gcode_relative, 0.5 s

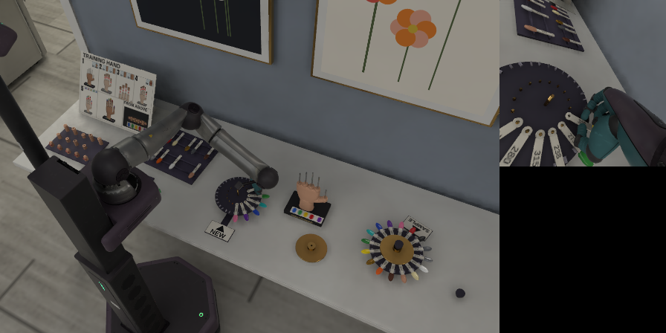R 471 -244 45, -1 1 -100, 63 77 0, 1, tips 17 35 106, 19 57 108, 7 45 63, -10 42 56, -22 42 51. Base. Camera -384 -880 1501, 50 39 -78, 57 -82 -4

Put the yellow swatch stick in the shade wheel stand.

G91 G1 X0.2 Y-0.6 Z-5.6 A0.7 B0.6 C0.1 S0.0
